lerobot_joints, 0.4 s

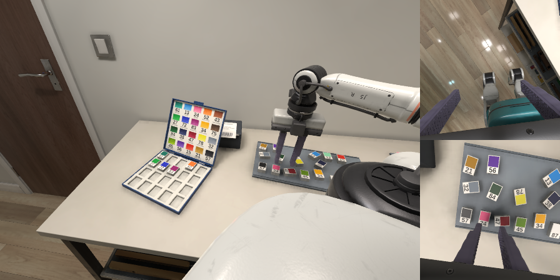R joints 87 123 -85 112 -87 91 59, 188 -588 74, 1 1 -100, -94 -34 -1, 36. L joints 138 32 -91 111 -43 98 -98, 288 101 317, 0 0 -100, 0 -100 0, 128. Torso joints 290. Base. Head -55 35. Camera 120 -72 477, 47 -67 -57, -82 -57 0
{"right_j1.pos": 87.0, "right_j2.pos": 123.3, "right_j3.pos": -85.3, "right_j4.pos": 111.8, "right_j5.pos": -87.2, "right_j6.pos": 91.1, "right_j7.pos": 58.9, "right_grip.pos": 28, "left_j1.pos": 138.5, "left_j2.pos": 32.4, "left_j3.pos": -91.0, "left_j4.pos": 110.5, "left_j5.pos": -42.5, "left_j6.pos": 98.2, "left_j7.pos": -98.5, "left_grip.pos": 100, "t1.pos": 290.4, "forward.pos": 0.0, "left.pos": 0.0, "turn_left.pos": 0.0, "pan.pos": -55.0, "tilt.pos": 35.0}

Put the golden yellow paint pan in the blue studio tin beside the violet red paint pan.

{"right_j1.pos": 87.2, "right_j2.pos": 133.7, "right_j3.pos": -87.7, "right_j4.pos": 104.7, "right_j5.pos": -88.2, "right_j6.pos": 89.9, "right_j7.pos": 37.6, "right_grip.pos": 28, "left_j1.pos": 138.5, "left_j2.pos": 32.3, "left_j3.pos": -90.9, "left_j4.pos": 110.4, "left_j5.pos": -42.5, "left_j6.pos": 98.3, "left_j7.pos": -98.5, "left_grip.pos": 100, "t1.pos": 290.1, "forward.pos": 0.0, "left.pos": 0.0, "turn_left.pos": 0.0, "pan.pos": -54.9, "tilt.pos": 35.0}
